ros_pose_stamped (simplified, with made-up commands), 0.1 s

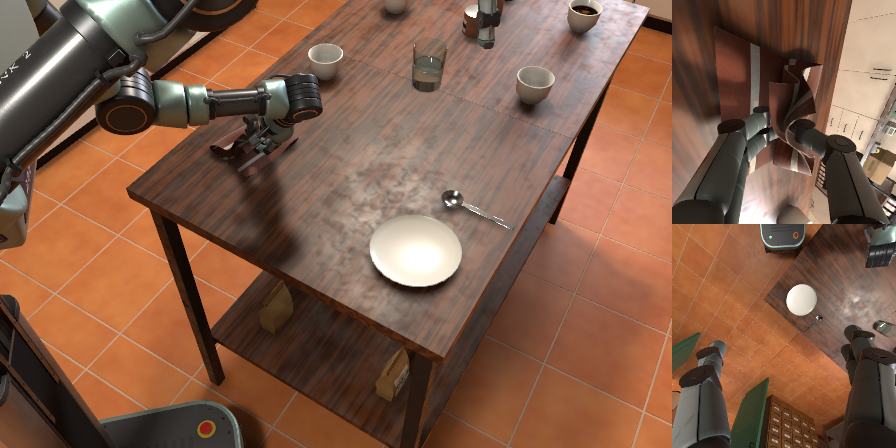R 623 -14 591, 0 0 -100, 0 100 0, 126, tips 0 -75 146, 12 74 147, -12 74 147. L 392 441 35, -41 48 -78, -51 59 63, 0, tips 0 9 146, 12 -5 147, -12 -5 146. Camera 357 -608 951, 13 64 -76, 98 -21 -1
right_pose: {position: {x: 0.6230, y: -0.0139, z: 0.5915}, orientation: {x: 0.000, y: -1.000, z: 0.001, w: 0.001}}
right_gripper: {position: 0.1261}
right_thumb: {thumb_x: 0.0000, thumb_y: -0.0749, thumb_z: 0.1456}
right_index: {index_x: 0.0115, index_y: 0.0736, index_z: 0.1467}
right_middle: {middle_x: -0.0115, middle_y: 0.0736, middle_z: 0.1467}
left_pose: {position: {x: 0.3917, y: 0.4412, z: 0.0355}, orientation: {x: 0.326, y: -0.884, z: -0.314, w: 0.114}}
left_gripper: {position: 0.0000}
left_thumb: {thumb_x: 0.0000, thumb_y: 0.0093, thumb_z: 0.1456}
left_index: {index_x: 0.0115, index_y: -0.0051, index_z: 0.1466}
left_middle: {middle_x: -0.0115, middle_y: -0.0054, middle_z: 0.1463}

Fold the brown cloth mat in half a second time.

right_pose: {position: {x: 0.6231, y: -0.0140, z: 0.5913}, orientation: {x: 0.000, y: -1.000, z: 0.001, w: 0.001}}
left_pose: {position: {x: 0.3916, y: 0.4413, z: 0.0382}, orientation: {x: 0.327, y: -0.888, z: -0.305, w: 0.112}}
left_gripper: {position: 0.0607}
left_thumb: {thumb_x: 0.0000, thumb_y: 0.0413, thumb_z: 0.1462}
left_index: {index_x: 0.0115, index_y: -0.0417, index_z: 0.1467}
left_middle: {middle_x: -0.0115, middle_y: -0.0388, middle_z: 0.1474}
